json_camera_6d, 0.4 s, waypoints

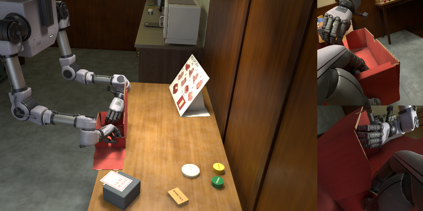R -224 179 1567, 55 56 63, 1 -75 66, 0, tips 15 38 123, 21 49 124, 5 53 124, -12 58 122, -28 49 109. L -295 82 1768, -42 86 29, -5 -34 94, 24, tips 14 -30 124, 22 -68 125, 5 -69 124, -13 -71 122, -33 -70 108. Base. Camera 1763, 5 -87 -49
{"right": {"position": [-0.224, 0.179, 1.567], "rotation": [-0.836, 0.353, 0.420, 0.012, -0.753, 0.658], "gripper": 0.000, "thumb": [0.015, 0.038, 0.123], "index": [0.021, 0.049, 0.124], "middle": [0.005, 0.053, 0.124], "ring": [-0.012, 0.058, 0.122], "little": [-0.028, 0.049, 0.109]}, "left": {"position": [-0.295, 0.082, 1.768], "rotation": [-0.905, -0.382, -0.190, -0.052, -0.343, 0.938], "gripper": 0.024, "thumb": [0.014, -0.030, 0.124], "index": [0.022, -0.068, 0.125], "middle": [0.005, -0.069, 0.124], "ring": [-0.013, -0.071, 0.122], "little": [-0.033, -0.070, 0.108]}, "base": [0.000, 0.000, 0.000]}

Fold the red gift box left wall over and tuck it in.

{"right": {"position": [-0.229, 0.182, 1.568], "rotation": [-0.824, 0.323, 0.467, 0.083, -0.745, 0.662], "gripper": 0.000, "thumb": [0.022, 0.061, 0.114], "index": [0.019, 0.031, 0.114], "middle": [0.005, 0.045, 0.121], "ring": [-0.012, 0.054, 0.120], "little": [-0.029, 0.049, 0.109]}, "left": {"position": [-0.285, 0.083, 1.773], "rotation": [-0.899, -0.414, -0.141, 0.012, -0.347, 0.938], "gripper": 0.009, "thumb": [0.020, -0.067, 0.105], "index": [0.021, -0.048, 0.118], "middle": [0.005, -0.059, 0.121], "ring": [-0.013, -0.067, 0.120], "little": [-0.040, -0.067, 0.109]}, "base": [0.001, 0.001, 0.000]}
